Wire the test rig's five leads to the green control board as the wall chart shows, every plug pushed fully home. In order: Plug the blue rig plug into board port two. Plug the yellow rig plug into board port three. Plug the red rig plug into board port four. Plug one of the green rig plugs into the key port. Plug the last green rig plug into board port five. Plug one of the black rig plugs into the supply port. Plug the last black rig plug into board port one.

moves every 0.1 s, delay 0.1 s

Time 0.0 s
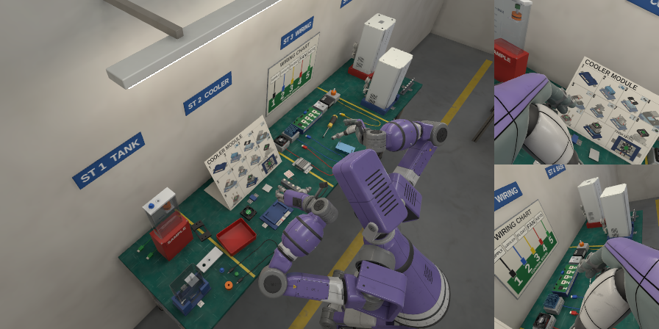C551 R602751501435563543558504581096t515488623i521606624m504606625r487607622e685738483 L550772440515560578599488490096t515512623i521394624m504394625r487393622e526777351

hold
R500497500 L500497500e501503504
R501491500e503490497 L501490500e503506510
R501483499e505480494 L501482500e506504514
R502475499500500501500e505473492 L501475500500500501500e508499515
R501472499e505471493 L500472500e509494514
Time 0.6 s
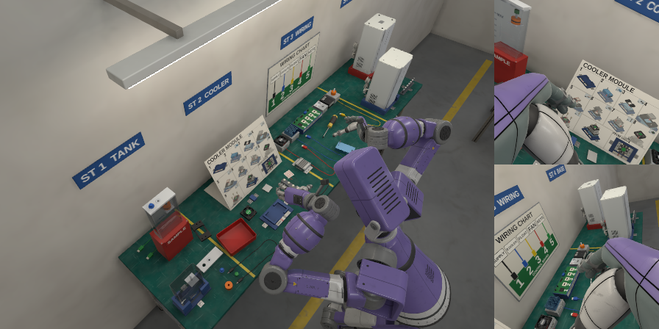C551 R602744501435562543558505581096t515488623i521606624m504606625r487607622e687731481 L551765440515560578599489490096t515512623i521394624m504394625r487393622e528778356

R501472500e504471494 L501472500e509490512
R500475500e503472495 L500476500e508489507
R500478500e503473496 L500478500e508490506
R500480500e503474497 L500479500e509491505
R500480500e503473497 L500480500e511493505
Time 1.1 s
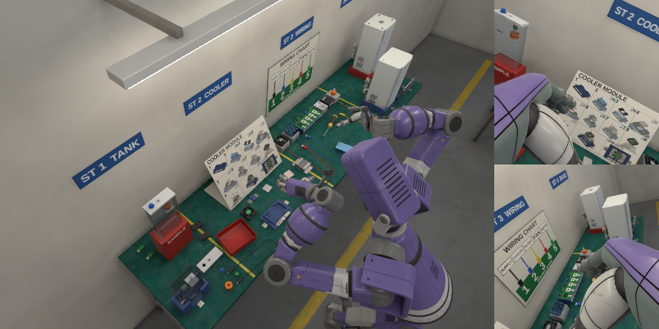C551 R602731500434562543558505581096t515488623i521606624m504606625r487607622e689717479 L551752440514560578599489490096t515512623i521394624m504394625r487393622e532773361

R499482500e502471497 L500483500e513496504
R498489501e501473499 L499490501e515502503
R498497501500500499500 L498499501500500499500e512509505
R498501501 Le506509505
hold
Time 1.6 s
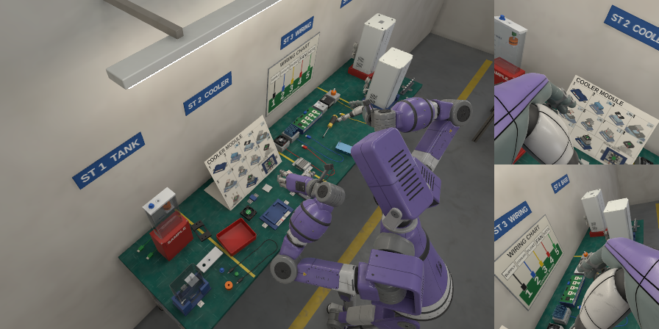C551 R601727501435563543558504581096t515488623i521606624m504606625r487607622e689706478 L550748440515560578599488490096t515512623i521394624m504394625r487393622e538775363

hold
hold
hold
R499501501
R497503503500498499500
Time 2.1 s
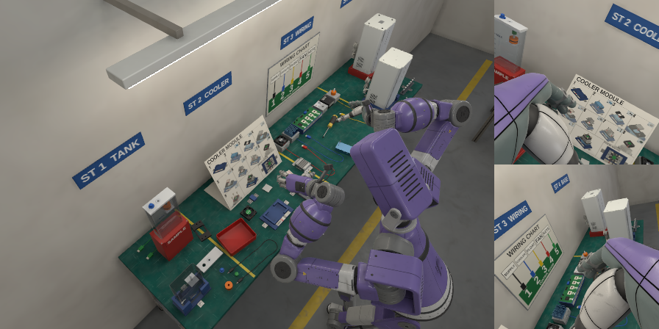C551 R601726501435563543558504581096t515488623i521606624m504606625r487607622e689707478 L550748440515560578599488490096t515512623i521394624m504394625r487393622e538774363

R494505506500497499500e496508511
R490507509501496499500e493512516
R487511512501495499500e490517520
R484515514501494498500e489522522
R482518516501493498500e487527524
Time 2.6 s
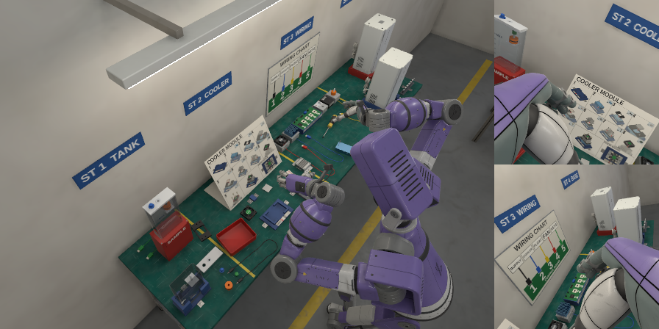C551 R597730505434564539552503585096t515488623i521606624m504606625r487607622e686711484 L550748440515560578599488490096t515512623i521394624m504394625r487393622e538774363

R479523517501492498500e485533526
R478527518501492498500e483540527
R477532518502492497500e481546526
R476537518502493497500e481550523
R476543516501493498500e480554518
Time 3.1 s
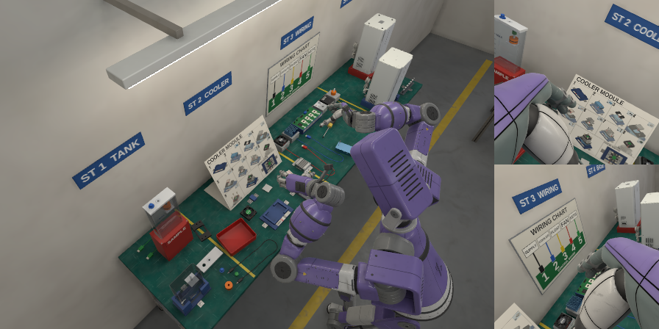C551 R586744514432567531540498592096t515488623i521606624m504606625r487607622e678729497 L550748440515560578599488490096t515512623i521394624m504394625r487393622e538774363

R478547513501494498500e481561513 Le500501500
R480550509502495497500e479564507
R482555506501496497500e481567500
R485554503e485565493
R487553500500500500500e486565487
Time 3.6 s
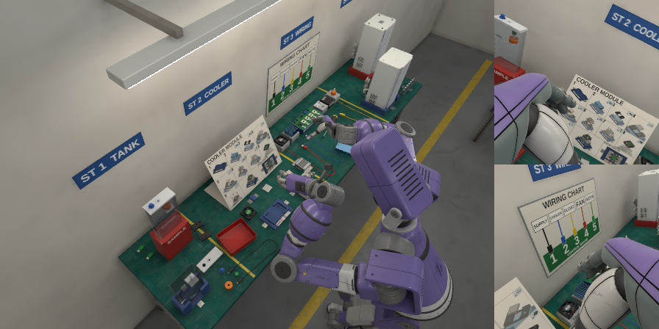C551 R574773519433570525530495595096t515488623i521606624m504606625r487607622e666768502 L550748440515560578599488490096t515512623i521394624m504394625r487393622e538774363

R490550498500502501500e487563480
R493550495499504502500e489561474
R496548493499506502500e492556469
R499547490498506501500e493553465
R501541489499506501500e495545464
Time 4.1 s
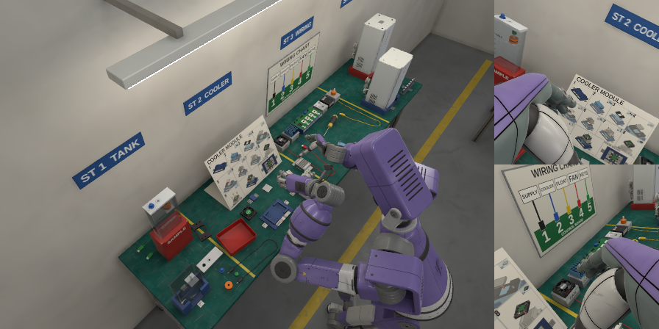C551 R571799516433569528537498593096t515488623i521606624m504606625r487607622e661798488 L550747440515560578599488490096t515512623i521394624m504394625r487393622e538774363

R504539488499507500500e496539464
R506535487499507500500e497534463
R506530487499507499500e498528465
R506526488499506499500e498523468
R506522489499506499500e498518472
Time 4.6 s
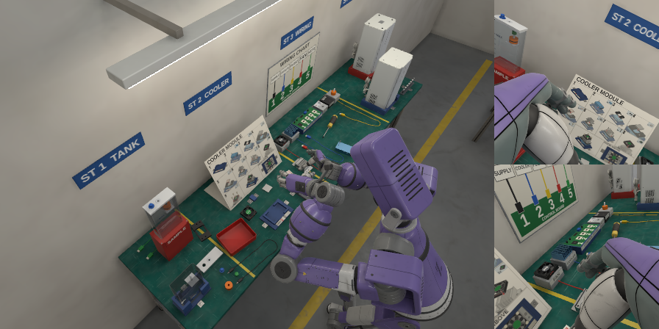C551 R574816510437570534547500588096t515488623i521606624m504606625r487607622e660815469 L550747440515560578599488490096t515512623i521394624m504394625r487393622e538774363

R506517492499505500500e499514478
R504512493500504500500e499510483
R503508495e500506489
R501503498e500502494
hold
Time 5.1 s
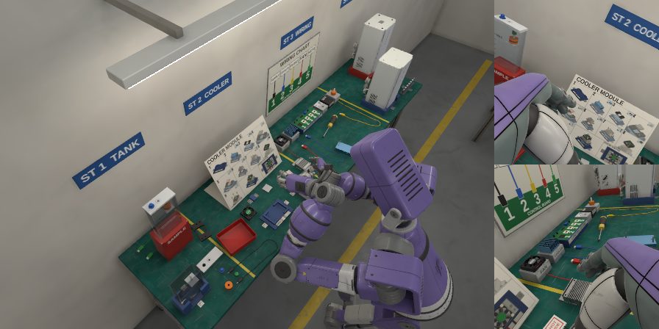C551 R576822507440570537552500585096t515488623i521606624m504606625r487607622e660819462 L550747440515560578599488490096t515512623i521394624m504394625r487393622e538774363

hold
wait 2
B501497500
B502492499
B503488499
R500501502499500500500 B504484499
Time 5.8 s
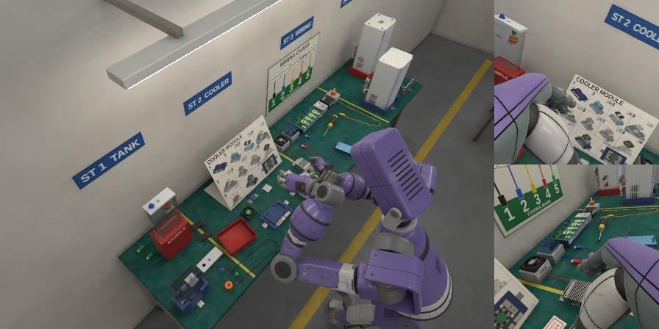C551 R576822509440570537552499585096t515488623i521606624m504606625r487607622e661819464 L550747442515560578599488490096t515512623i521394624m504394625r487393622e539774366

B505481498
R500500500 B506478498
B506474497
B507470497
B508468497
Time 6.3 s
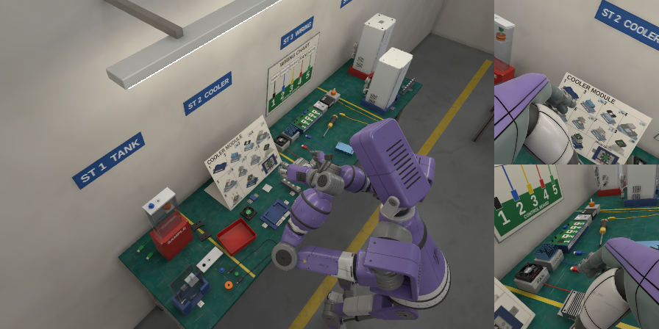C551 R578821519440571537553500585096t515488623i521606624m504606625r487607622e662819473 L552747452516560578599488489096t515512623i521394624m504394625r487393622e540774376

B509466497
B509465497
B509462497
B509461497
B510460496
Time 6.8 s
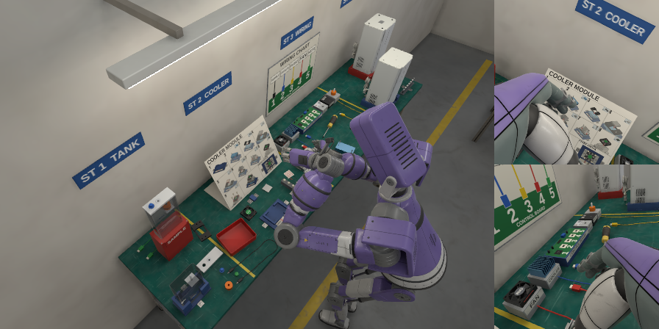C551 R584822541440571538554500584096t515488623i521606624m504606625r487607622e668819495 L557747474516560578599488488096t515512623i521394624m504394625r487393622e544774400

B510460496
B511459496
B510460497
B510460497
B509461496
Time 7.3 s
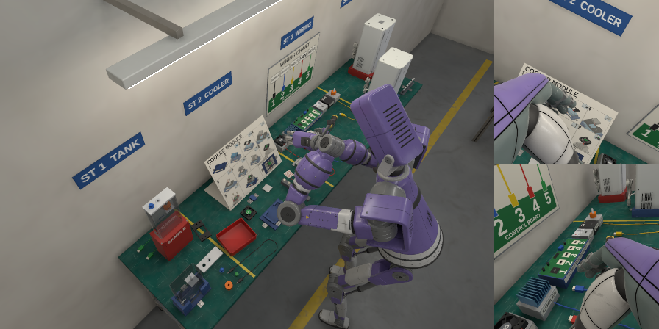C551 R589822563441571539555500584096t515488623i521606624m504606625r487607622e672819516 L562748496517560578598488487096t515512623i521394624m504394625r487393622e548774422

B509463496
B509466497
B508468497
B507470497
B507473497
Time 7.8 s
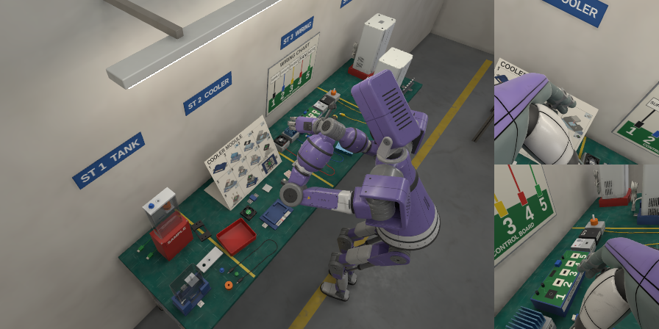C551 R595822582441571539556500583096t515488623i521606624m504606625r487607622e677819534 L566748516518560578598488486096t515512623i521394624m504394625r487393622e551774441

B506476498
B505479499
B504483499
B504488499
B503492499
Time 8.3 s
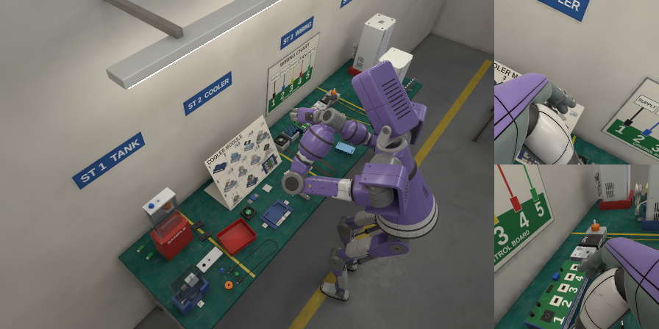C551 R598822593442571540556500583096t515488623i521606624m504606625r487607622e680819544 L569748528519560577598488485096t515512623i521394624m504394625r487393622e553774452

B501496499
hold
hold
hold
hold
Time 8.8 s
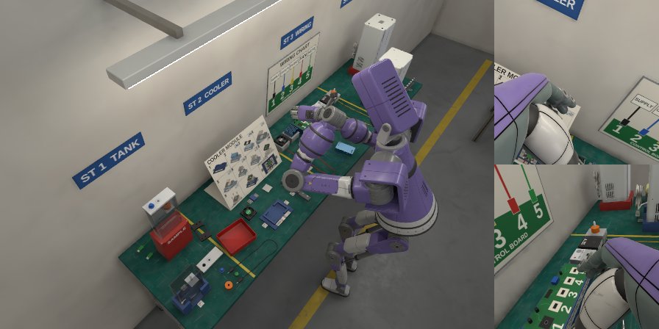C551 R599822595442571540557500582096t515488623i521606624m504606625r487607622e680819545 L570747529519560577598488485096t515512623i521394624m504394625r487393622e553774453

hold
hold
hold
hold
Ri499500500m500493500r500499500
Ri497500500m500467494r500480501
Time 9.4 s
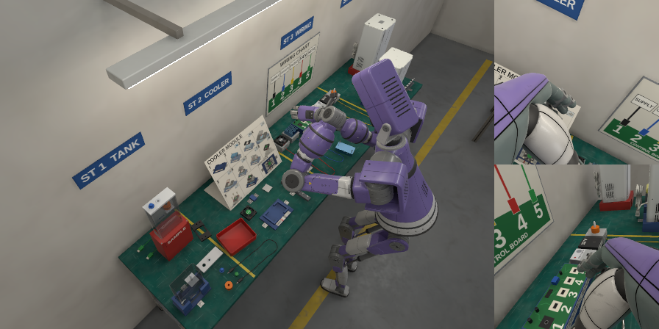C551 R599822595442571540557500582096t515488623i521606624m504605625r487607622e680819545 L570748529519560577598488485096t515512623i521394624m504394625r487393622e553774453

Ri495500500m501444473r501448487
Ri495500500m502449457r502437457
Rm502472460r502457447
Rm501492478r502485460
Rm501497492r501498486
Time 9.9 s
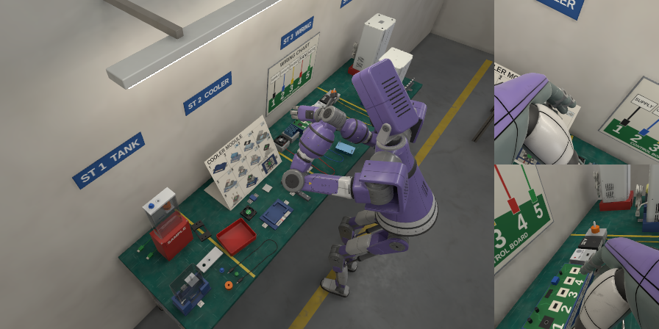C551 R599822595442571540557500582072t515488623i515605624m506544580r490540572e680819545 L570748529519560577598488485096t515512623i521394624m504394625r487393622e553774453

Rm500499495r500500495
Rm500500496r500501497
hold
hold
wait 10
R505512496t500504501i500490502
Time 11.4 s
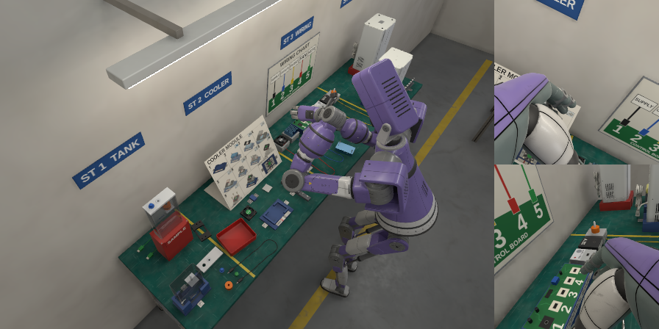C551 R599822595442571540557500582072t515488623i515605624m506544575r490540566e680819545 L570748529519560577598488485096t515512623i521394624m504394625r487393622e553774453

R511526491t500510502i500484502
R516538487t500511501i500484501e528501481
R516542486t500513500i500489500e527499481
R510544491t500510500i500489500e519499484
R503540497t500511500i500488500e508501488
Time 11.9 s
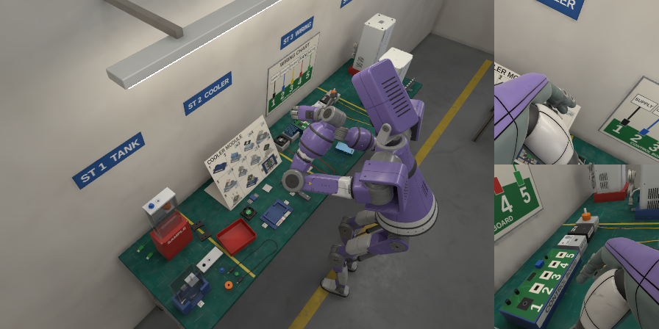C551 R605840590442571540557500582046t515504624i515585626m506544575r490540566e691820536 L570747529519560577598488485096t515512623i521394624m504394625r487393622e553774453

R499535500t500512500i500489500e502502493
R498527501t500511500i500495500
R498515501t500510500i500495500
Rt499500500i500498500
Rt500507499i501487498m500500498r500500499
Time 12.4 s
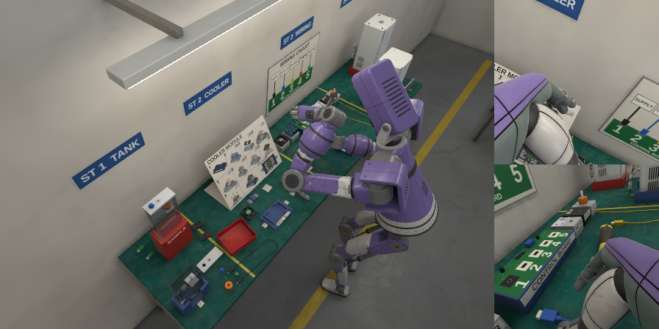C551 R604851590442571540557500582026t515518625i515574626m506544575r490540566e691820534 L570747529519560577598488485096t515512623i521394624m504394625r487393622e553774453

Rt500501500i500498500m500500499r500499500
Rt500505500m500500501
Rt501510498i501493498m500499500r500500499
Rt500502500i499502500m500500501r500501500
hold
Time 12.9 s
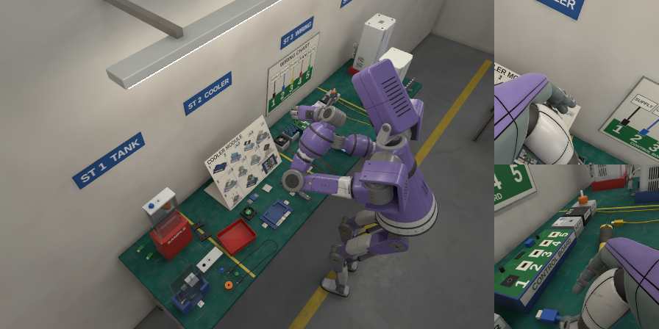C551 R604851590442571540557500582013t516526623i516565624m506543574r490540565e691820534 L570748529519560577598488485096t515512623i521394624m504394625r487393622e553774453

Ri499506501r500500501
hold
hold
R492505503
R484510507500499500500
R482512508
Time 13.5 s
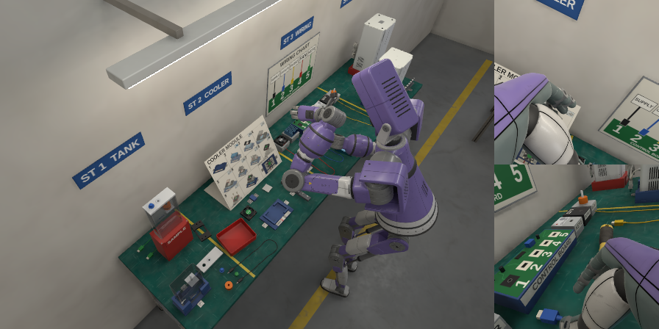C551 R602852591442571540557500583020t515522624i515571625m506544575r490540566e688821534 L570747529519560577598488485096t515512623i521394624m504394625r487393622e553774453

R486512507
R490511505
R493510504
R496506502
hold
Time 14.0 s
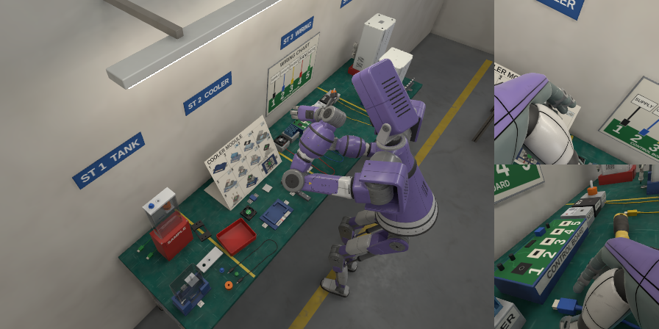C551 R596858594441571539556500583020t515522624i515571625m506544575r490540566e683823535 L570748529519560577598488485096t515512623i521394624m504394625r487393622e553774453

R500500500
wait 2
R500501500
R500502500
R500502500
hold
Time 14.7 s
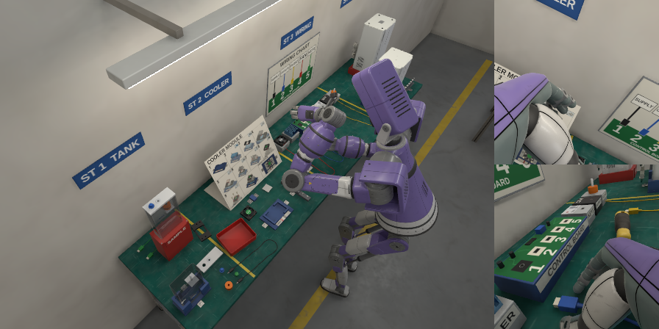C551 R596859594441571539556500583020t515522624i515571625m506544575r490540566e682823535 L570748529519560577598488485096t515512623i521394624m504394625r487393622e553774453

hold
R500502500
R500503500
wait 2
R500502501
hold
R499502501t498500500
Ri499501500
hold
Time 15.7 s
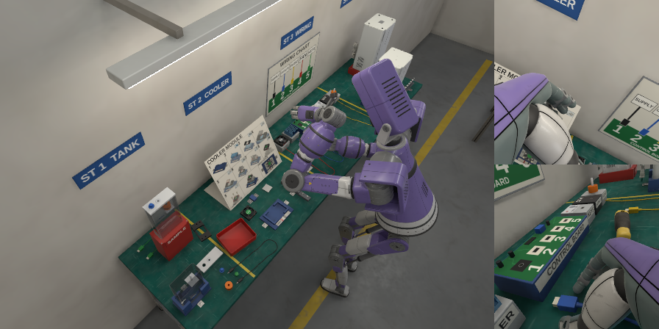C551 R596859594441571539556500583020t515522624i515571625m506544575r490540566e682823535 L570747529519560577598488485096t515512623i521394624m504394625r487393622e553774453

hold
R500502501t499505500i500496500
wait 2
Rt499506500i500495500
Rt499506500
Rt499506499i500495500
Rt499507499i500495500
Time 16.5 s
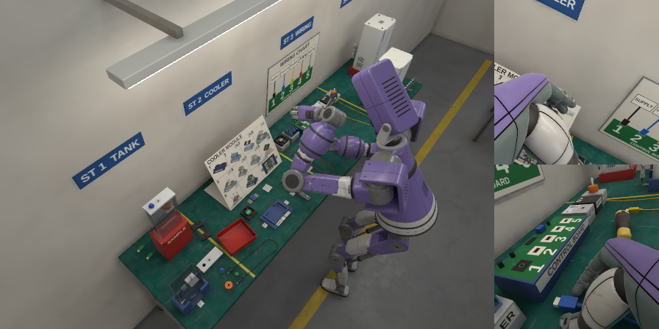C551 R596859594441570539556500583013t516526625i515566626m506544574r490540566e682823535 L570747529519560577598488485096t515512623i521394624m504394625r487393622e553774453

Rt499506500i500494500
Rt499504500i500494500
Rt499504500i500492500
Rt499506499i501491499
Ri501490499
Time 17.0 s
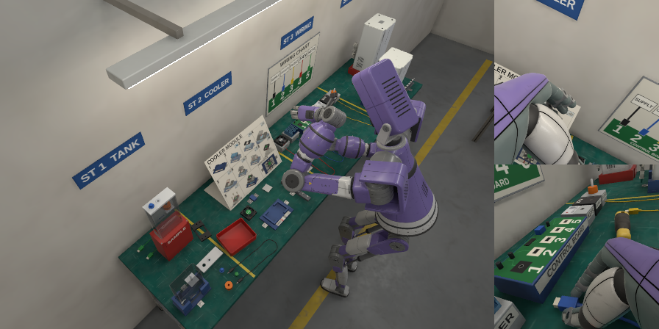C551 R596859595441570540556500583005t515533625i515562627m506544574r490540566e682823535 L570747529519560577598488485096t515512623i521394624m504394625r487393622e553774453

Rt501506498i502489497m500500499r500500499
Rt501513496i503484494m500500497r500500497
Rt502518493i504479491
Rm500500497r500500497
Rt501517494m500500497r500500497
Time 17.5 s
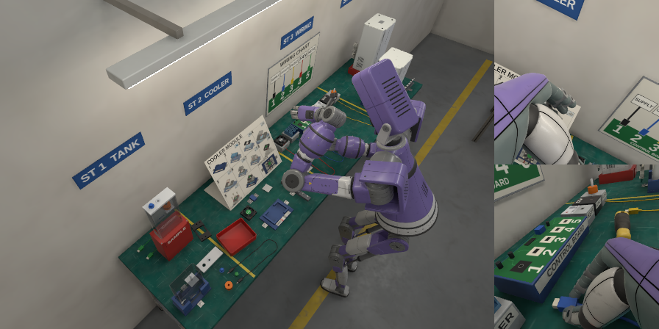C551 R596859594441571540556500583002t516534624i517559626m506544572r490540563e682823535 L570748529519560577598488485096t515512623i521394624m504394625r487393622e553774453

Rm500500497
Rm500500497r500500497
hold
Rm500500497r500501497
hold
Rt502517494m500500497r500501498
hold
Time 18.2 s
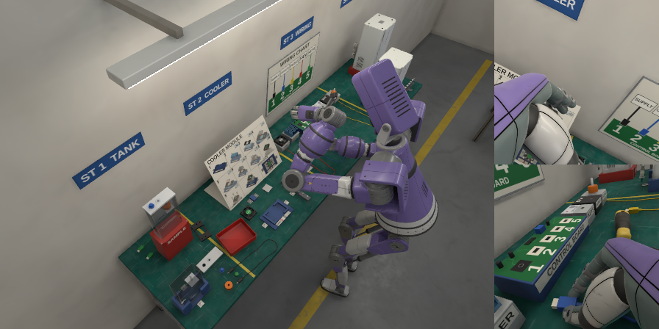C551 R596859594441571539556500583002t516534624i518559626m506544565r490541558e682823535 L570747529519560577598488485096t515512623i521394624m504394625r487393622e553774453

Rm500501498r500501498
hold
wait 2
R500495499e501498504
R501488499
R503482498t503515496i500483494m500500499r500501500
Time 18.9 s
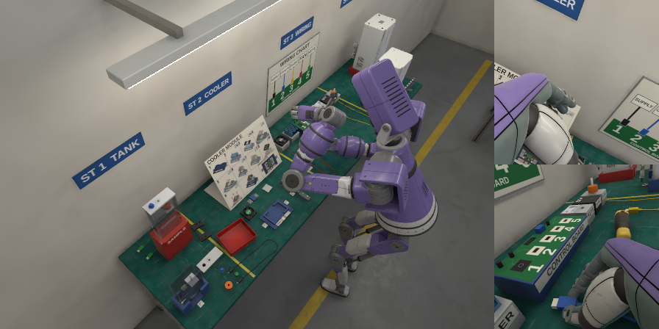C551 R596858594441571539556500583003t516534624i518559626m506545564r490542556e683822536 L570747529519560577598488485096t515512623i521394624m504394625r487393622e553774453

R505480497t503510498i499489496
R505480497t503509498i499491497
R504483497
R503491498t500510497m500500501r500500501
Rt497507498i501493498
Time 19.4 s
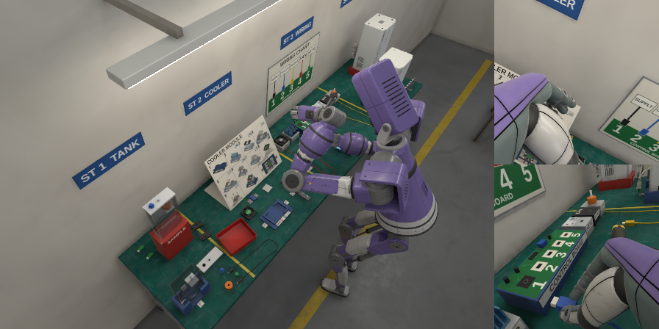C551 R598848593441571539556500583000t519539623i517552624m506545563r490543556e685822536 L570747529519560577598488485096t515512623i521394624m504394625r487393622e553774453

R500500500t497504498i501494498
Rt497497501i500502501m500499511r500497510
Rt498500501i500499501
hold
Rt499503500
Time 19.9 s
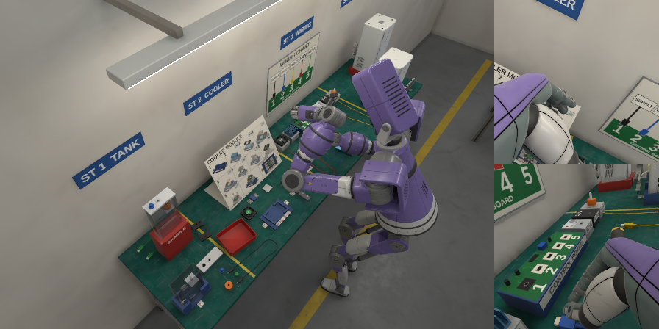C551 R598848593441571539556500583000t516538624i517553625m506543573r490540565e685822536 L570748529519560577598488485096t515512623i521394624m504394625r487393622e553774453

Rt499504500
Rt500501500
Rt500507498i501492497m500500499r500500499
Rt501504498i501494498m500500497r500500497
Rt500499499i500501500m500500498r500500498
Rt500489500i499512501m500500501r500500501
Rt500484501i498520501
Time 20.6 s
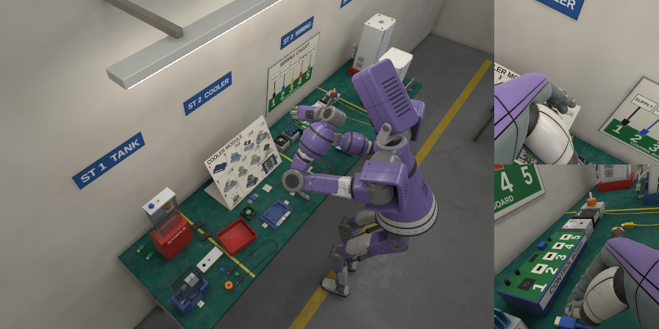C551 R598848592441571539556500583000t515539624i517552625m506544572r490540564e685822536 L570747529519560577598488485096t515512623i521394624m504394625r487393622e553774453

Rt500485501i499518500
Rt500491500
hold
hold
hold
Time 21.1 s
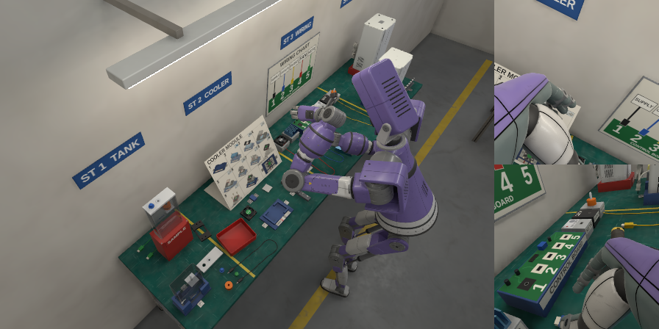C551 R598848592441571539556500583020t515523624i516571626m506544574r490540566e685822536 L570748529519560577598488485096t515512623i521394624m504394625r487393622e553774453

hold
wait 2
R508505495e509498499
R515509490e516497495
R513507491
hold
